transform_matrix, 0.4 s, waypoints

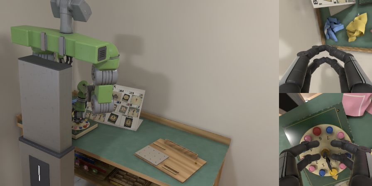R 338 191 863, -24 10 -97, 40 92 0, 24, tips 18 -20 131, 18 19 130, -18 20 130, -18 -20 131. L 531 426 1189, 52 1 -85, -84 17 -51, 0, tips 19 4 146, 18 -5 145, -18 -5 146, -18 4 146. Base. Camera -1028 -926 1816, 84 40 -37, 46 -88 9
right matrix: -0.886 0.397 -0.238 0.338 0.385 0.918 0.098 0.191 0.257 -0.005 -0.966 0.863; gripper: 0.024; thumb: 0.018 -0.020 0.131; index: 0.018 0.019 0.130; middle: -0.018 0.020 0.130; ring: -0.018 -0.020 0.131
left matrix: -0.139 -0.842 0.522 0.531 -0.986 0.167 0.005 0.426 -0.091 -0.514 -0.853 1.189; gripper: 0.000; thumb: 0.019 0.004 0.146; index: 0.018 -0.005 0.145; middle: -0.018 -0.005 0.146; ring: -0.018 0.004 0.146
base: 0.000 0.000 0.000

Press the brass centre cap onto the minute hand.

right matrix: -0.902 0.350 -0.252 0.340 0.337 0.937 0.095 0.161 0.269 0.001 -0.963 0.891; gripper: 0.027; thumb: 0.018 -0.021 0.131; index: 0.018 0.021 0.130; middle: -0.018 0.022 0.131; ring: -0.018 -0.022 0.131
left matrix: -0.139 -0.842 0.522 0.530 -0.986 0.167 0.006 0.426 -0.092 -0.514 -0.853 1.189; thumb: 0.019 -0.026 0.126; index: 0.018 0.034 0.116; middle: -0.018 0.034 0.116; ring: -0.018 -0.035 0.116
